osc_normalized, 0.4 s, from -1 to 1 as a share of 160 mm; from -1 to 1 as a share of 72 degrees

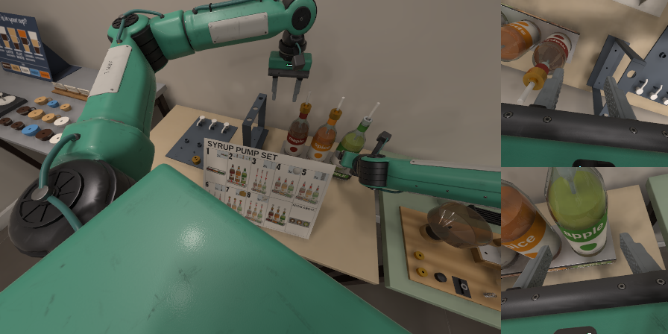R 669 -26 173, 74 22 -63, 28 -96 0, 90. L 599 251 356, 1 -1 -100, -43 90 -1, 54. Base. Head 35 54. Camera 116 43 692, 47 33 -82, 57 -82 0

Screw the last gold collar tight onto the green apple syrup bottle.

[-0.001, 0.000, -0.011, 0.000, 0.000, 0.000, -0.64, -0.350, 0.497, -0.265, -0.001, 0.001, 0.390, 0.02, 0.000, 0.000, 0.000, 0.000, 0.000]
